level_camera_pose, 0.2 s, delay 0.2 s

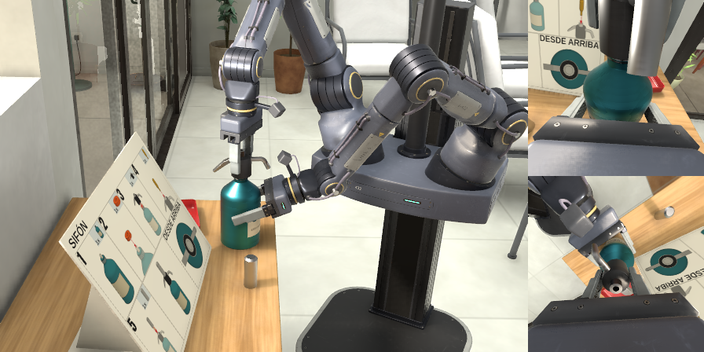R -34 576 1272, 0 100 0, -44 0 -90, 45. L -40 690 1272, -93 37 -3, -4 0 100, 89. Base. Camera 773, 1 43 90, 100 -3 0
R492644568500600500456500410045 L490673568407537497496500600089 B500500500

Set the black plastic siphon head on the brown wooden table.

R491644568500600500541500409034 L490673568407537497496500600078
